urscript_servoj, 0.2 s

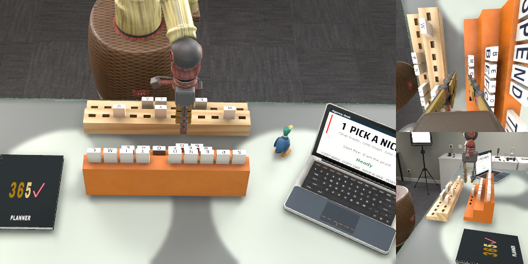R joints -12 8 27 88 0 56 -74, 587 121 134, 0 0 -100, 100 -6 0, 28. Torso joints 319. Camera 1821 -1 1590, -63 9 -77, 8 100 4
servoj([-0.2114, 0.1474, 0.4702, 1.5434, 0.0021, 0.9743, -1.2982])
rq_move(201)
set_torso([0.319])

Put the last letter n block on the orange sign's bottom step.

servoj([-0.2457, 0.0332, 0.4877, 1.6529, 0.0014, 0.9637, -1.2637])
